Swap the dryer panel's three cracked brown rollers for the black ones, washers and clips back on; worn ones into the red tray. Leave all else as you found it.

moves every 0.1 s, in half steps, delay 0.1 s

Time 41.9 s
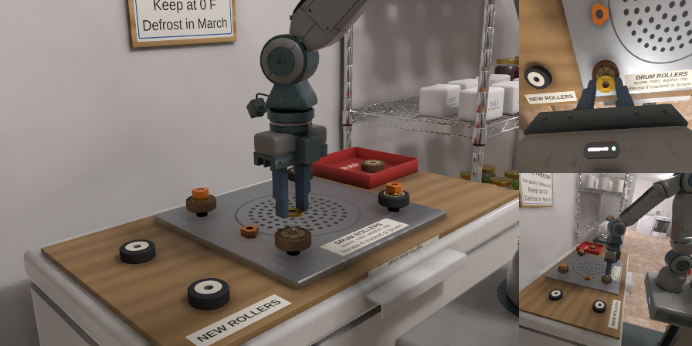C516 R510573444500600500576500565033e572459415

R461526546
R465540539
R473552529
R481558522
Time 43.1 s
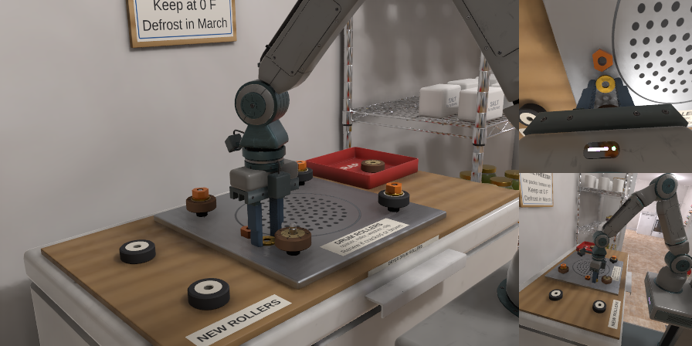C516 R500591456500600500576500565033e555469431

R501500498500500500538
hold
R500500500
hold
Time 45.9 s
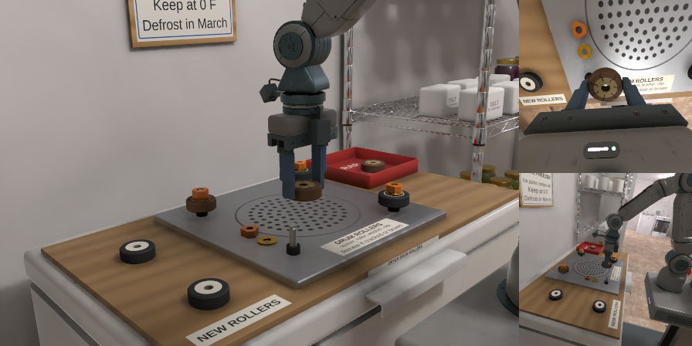C516 R517570458500600500576500565057e574458416

R549500595
R550500598
R548500597
R548500597
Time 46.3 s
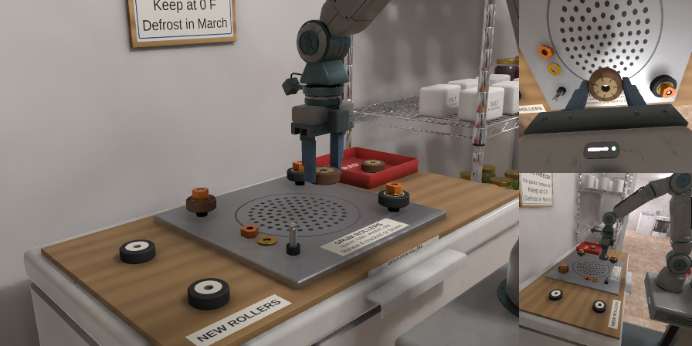C516 R528570478500600500576501565057e575460423

R548500597
R549500595e511518553
R549500595
R549500595
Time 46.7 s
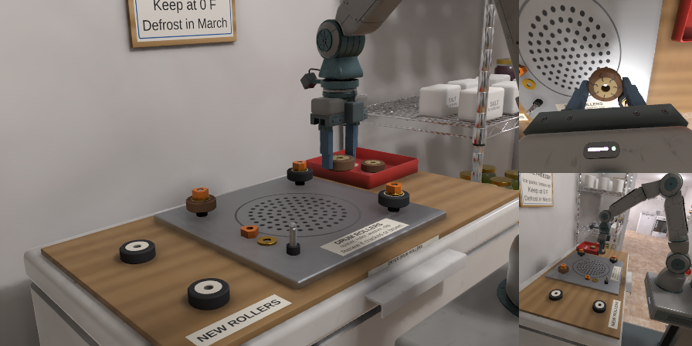C516 R538570499500600500576500565057e576463434

R547500594
R547502594
R549506595
R549514595
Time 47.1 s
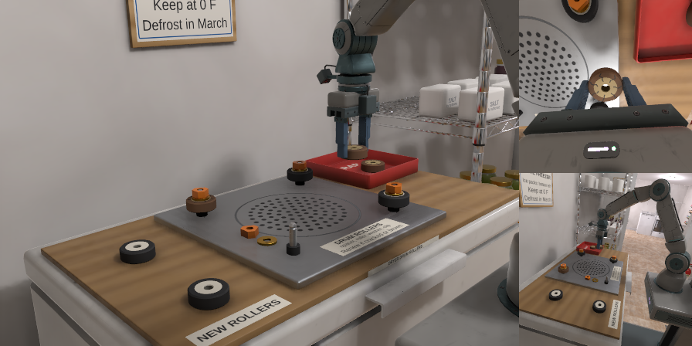C516 R548571519500600500576500565057e578469446

R546524592
R543534588
R540540585
R535538571
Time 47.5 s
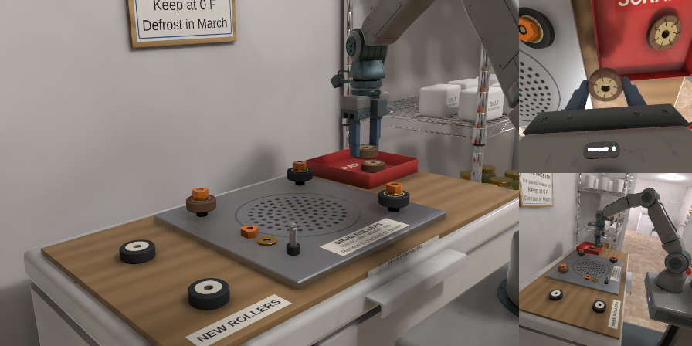C516 R558577539500600500576501565057e580479460

R528532553
R518520533
R507508514
hold
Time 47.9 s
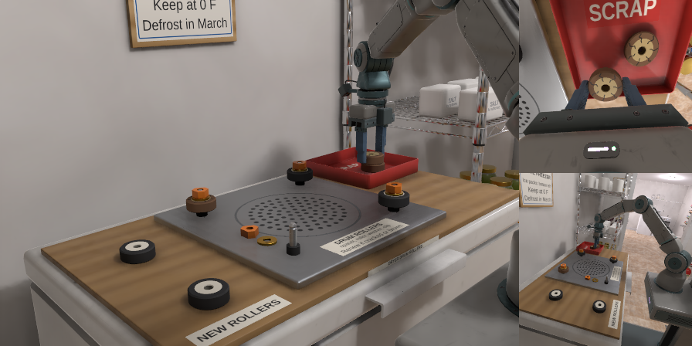C516 R563583549500600500576500565057e582488470

hold
hold
R500522500
R498542499
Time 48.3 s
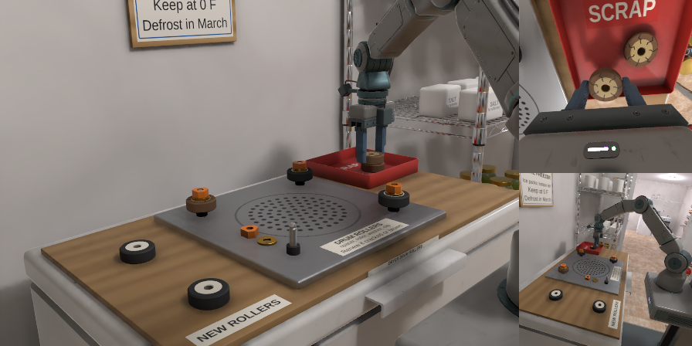C516 R563583549500600500576500565057e581488470

R498548499
R500536500
R500526500
R500518500
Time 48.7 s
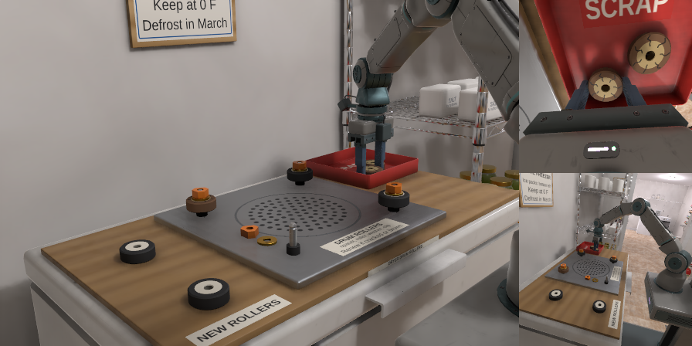C516 R563592549500600500576500565057e581492473

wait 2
R500506500
hold
R500506500500500500513
hold
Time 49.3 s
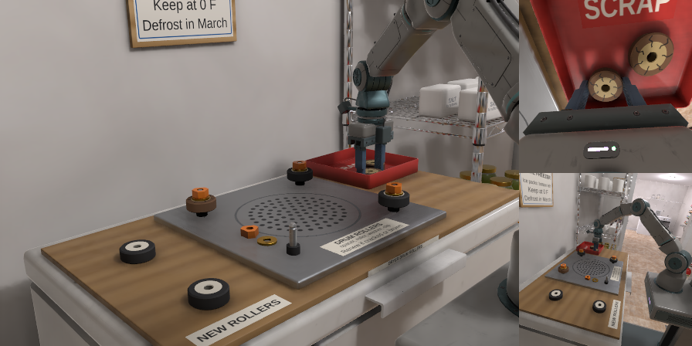C516 R563593549500600500576500565057e581492473

R500504500
hold
R500496500
R499478497
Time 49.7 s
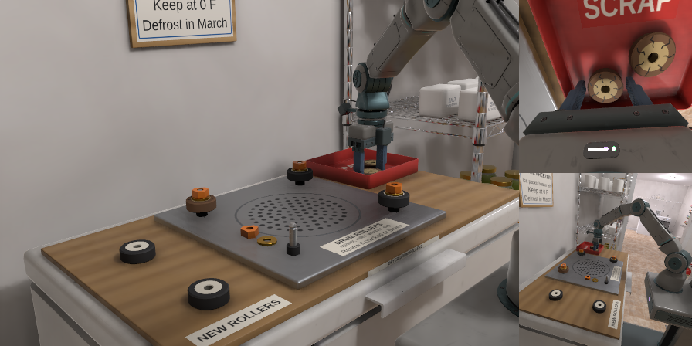C516 R563594549500600500576500565070e581493473

R498452495
R492426488
R486416478
R470440451
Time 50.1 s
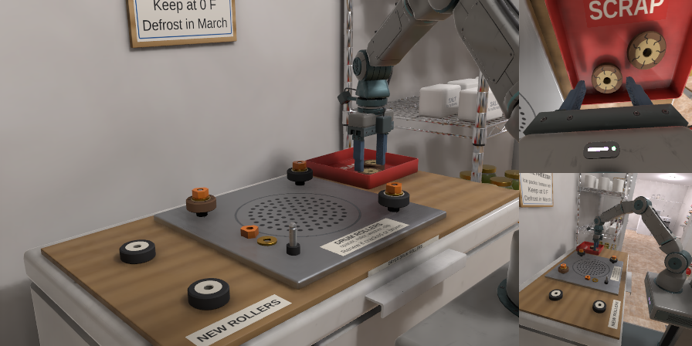C516 R562585547500600500576500565070e581488470

R452474423
R443494410
R443498410
R443500408
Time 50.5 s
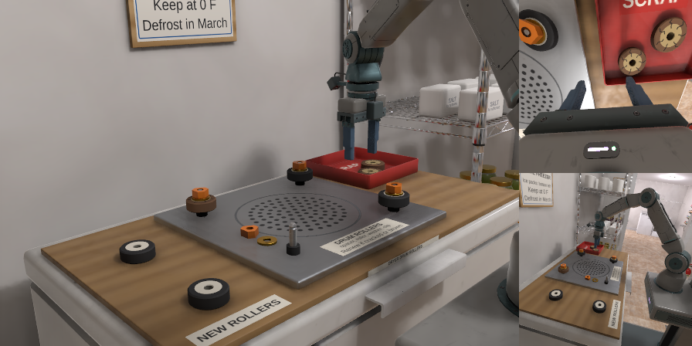C516 R553577533500600500576500565070e578478459

R442500407
R442498407
R443500410
R443500408
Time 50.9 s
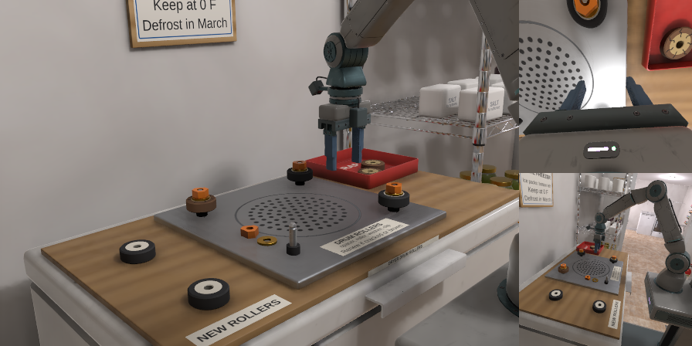C516 R541577514500600500576500565070e574470447

R442500407
R442498407
R443500410
R443500410
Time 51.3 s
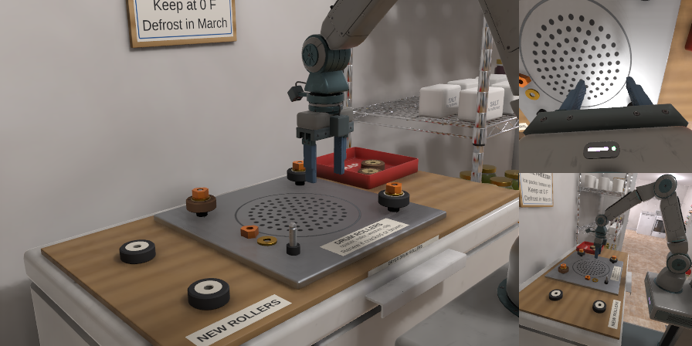C516 R528576494500600500576500565070e571465436

R442500407
R442500407
R443498408
R443500408
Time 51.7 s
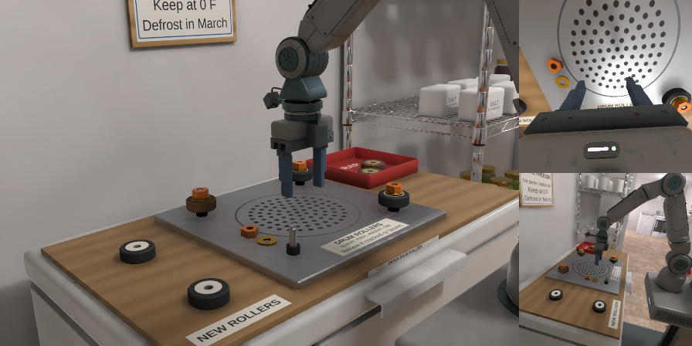C516 R516576474500600500576500565070e568463428

R443500408
R443500408
R443500408
R442502407
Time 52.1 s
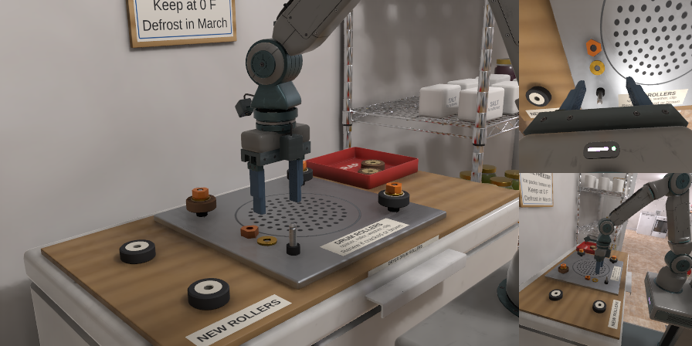C516 R504576454500600500576500565070e564462422

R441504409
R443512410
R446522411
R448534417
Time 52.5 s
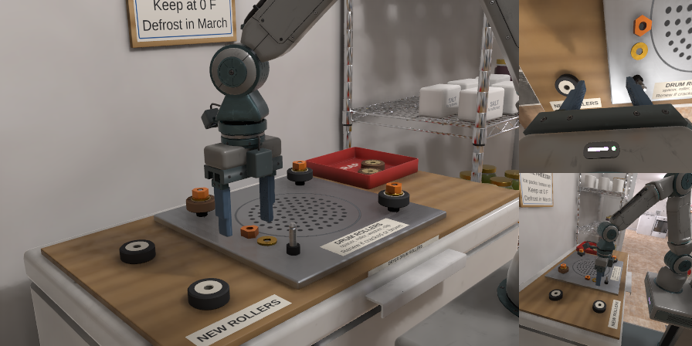C516 R491578435500600500576500565070e557463417

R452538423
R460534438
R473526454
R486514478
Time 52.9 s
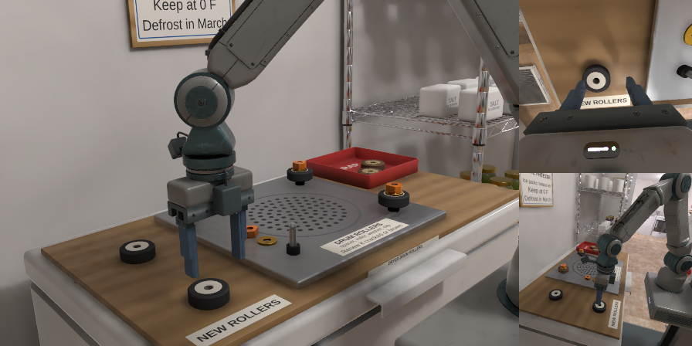C516 R481585418500600501576499565070e547468414

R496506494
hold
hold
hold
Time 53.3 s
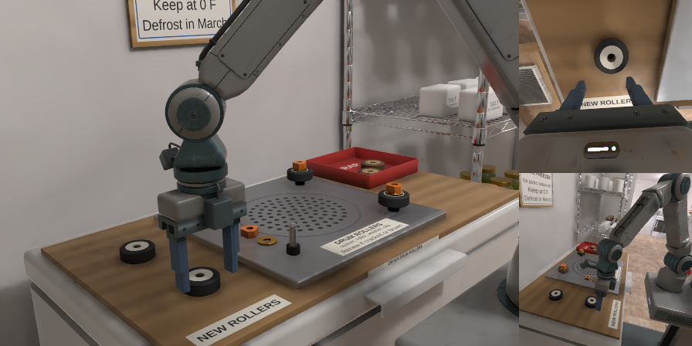C516 R479587415500600500576500565070e545469413

hold
R492498523
R482498544e493512530
R472500566e486518540
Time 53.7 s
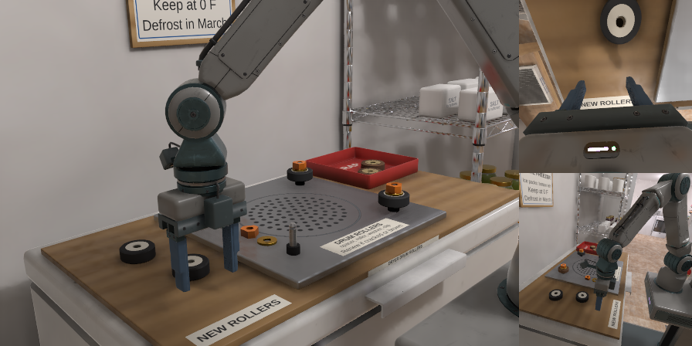C516 R479587417500600500576500565070e544469414

R467500577e482522540
R469500572e482520534
R479502554e486516525
R489500528e494508513
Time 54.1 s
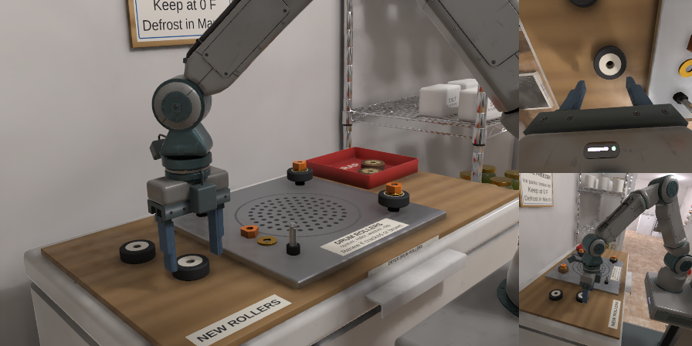C516 R472587432500600500576500565070e541474422

Re498502504
hold
R500500500
R499502502
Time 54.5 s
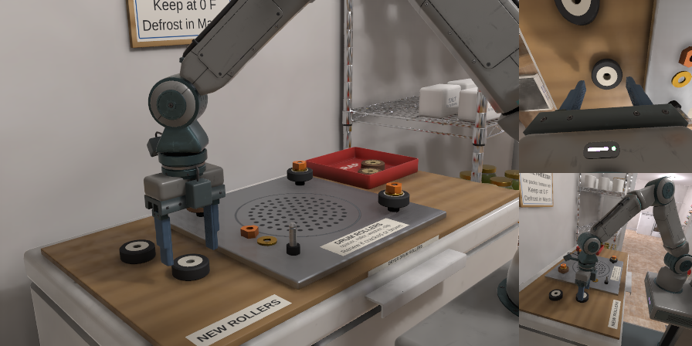C516 R471587435500600500576500565070e540475424

R498516508
R497530512
R498534510
R498526504
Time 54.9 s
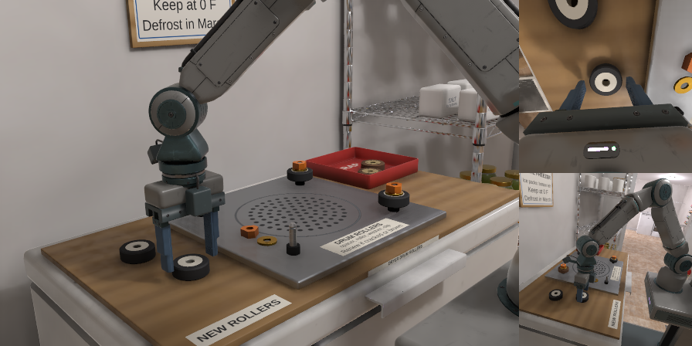C516 R470591437500600500576500565070e538476425

hold
R500504500
R500500500499500502500
hold
